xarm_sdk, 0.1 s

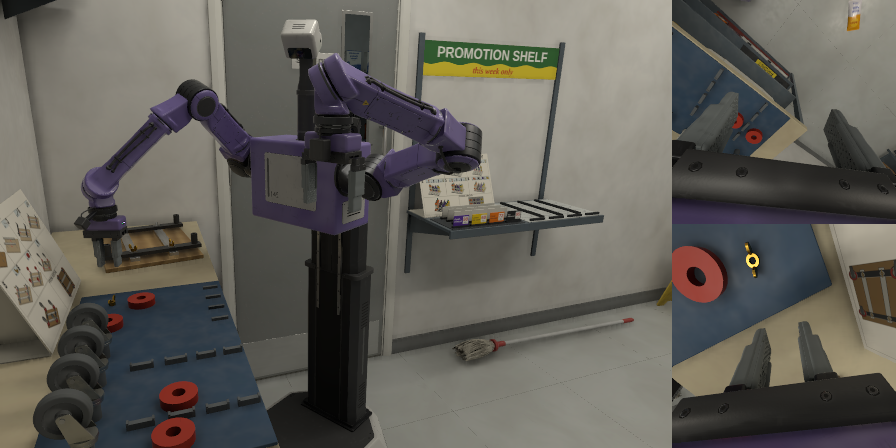R 531 -285 101, 0 0 -100, 66 -75 0, 32. L 437 392 357, 0 0 -100, 0 100 0, 94. Base. Camera 1098 906 550, -77 -58 -27, -61 79 2
right.set_servo_cartesian([530.6, -285.1, 100.7, -180.0, 0.3, 41.2])
right.set_gripper_position(291)
left.set_servo_cartesian([436.6, 392.5, 356.8, 180.0, 0.0, 180.0])
left.set_gripper_position(850)
base.move(0.0, 0.0, 0.0)

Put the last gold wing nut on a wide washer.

right.set_servo_cartesian([564.0, -230.3, 88.5, -180.0, 0.3, 40.7])
left.set_servo_cartesian([436.4, 392.1, 357.0, 180.0, 0.1, 180.0])
